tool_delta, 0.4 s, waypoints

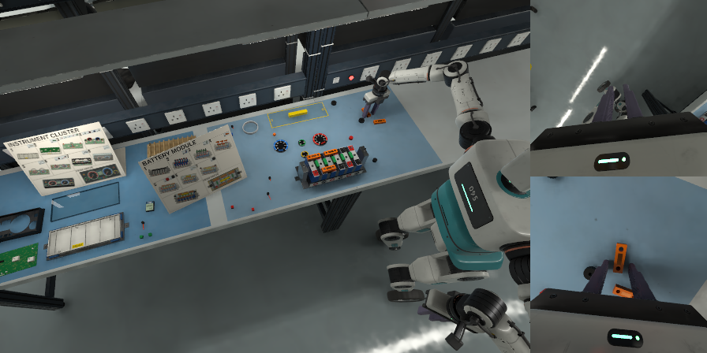R 557 1239 1087, 0 100 1, 92 0 39, 47. L 457 940 45, 0 100 0, -88 0 48, 22. Base. Camera 2004, -3 87 48, 100 3 0

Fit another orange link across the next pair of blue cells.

R500500500500500500463 L499501499500500499500 B501500500
